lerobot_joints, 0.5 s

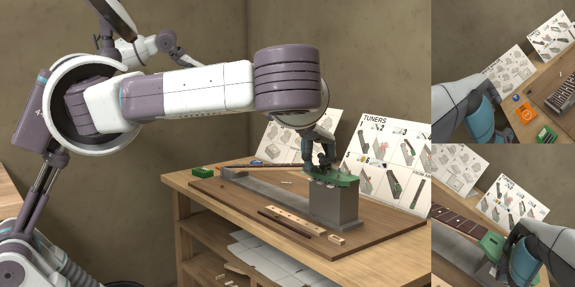R joints 133 55 -114 121 53 -55 66, 712 -171 167, 6 -1 -100, 97 24 6, 4, tips 24 41 133, 27 75 135, 9 54 92. L joints 115 97 -68 121 85 -73 26, 561 517 352, 1 0 -100, -100 0 -1, 42, tips 22 -16 147, 21 -101 148, 9 -55 93. Torso joints 426. Base. Camera -19 -1274 566, 33 92 -23, 94 -35 -4
{"right_j1.pos": 133.5, "right_j2.pos": 54.9, "right_j3.pos": -114.3, "right_j4.pos": 120.6, "right_j5.pos": 53.4, "right_j6.pos": -54.6, "right_j7.pos": 66.5, "right_grip.pos": 3, "right_thumb_x.pos": 24.4, "right_thumb_y.pos": 40.7, "right_thumb_z.pos": 133.3, "right_index_x.pos": 26.6, "right_index_y.pos": 75.2, "right_index_z.pos": 134.9, "right_middle_x.pos": 8.9, "right_middle_y.pos": 54.5, "right_middle_z.pos": 92.1, "left_j1.pos": 115.3, "left_j2.pos": 97.1, "left_j3.pos": -67.6, "left_j4.pos": 121.2, "left_j5.pos": 84.8, "left_j6.pos": -72.5, "left_j7.pos": 26.0, "left_grip.pos": 35, "left_thumb_x.pos": 21.8, "left_thumb_y.pos": -15.6, "left_thumb_z.pos": 146.8, "left_index_x.pos": 21.5, "left_index_y.pos": -100.6, "left_index_z.pos": 148.4, "left_middle_x.pos": 8.9, "left_middle_y.pos": -54.6, "left_middle_z.pos": 92.8, "t1.pos": 425.8, "forward.pos": 0.0, "left.pos": 0.0, "turn_left.pos": 0.0}

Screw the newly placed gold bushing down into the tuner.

{"right_j1.pos": 137.4, "right_j2.pos": 56.7, "right_j3.pos": -119.3, "right_j4.pos": 112.6, "right_j5.pos": 87.1, "right_j6.pos": -33.7, "right_j7.pos": 11.4, "right_grip.pos": 3, "right_thumb_x.pos": 24.5, "right_thumb_y.pos": 40.2, "right_thumb_z.pos": 133.3, "right_index_x.pos": 26.3, "right_index_y.pos": 75.7, "right_index_z.pos": 135.0, "right_middle_x.pos": 8.9, "right_middle_y.pos": 54.6, "right_middle_z.pos": 92.2, "left_j1.pos": 115.6, "left_j2.pos": 97.0, "left_j3.pos": -67.3, "left_j4.pos": 121.2, "left_j5.pos": 84.9, "left_j6.pos": -72.9, "left_j7.pos": 26.0, "left_grip.pos": 35, "left_thumb_x.pos": 20.9, "left_thumb_y.pos": -16.4, "left_thumb_z.pos": 146.6, "left_index_x.pos": 21.4, "left_index_y.pos": -100.5, "left_index_z.pos": 148.4, "left_middle_x.pos": 8.9, "left_middle_y.pos": -54.6, "left_middle_z.pos": 92.3, "t1.pos": 423.4, "forward.pos": 0.0, "left.pos": 0.0, "turn_left.pos": 0.0}
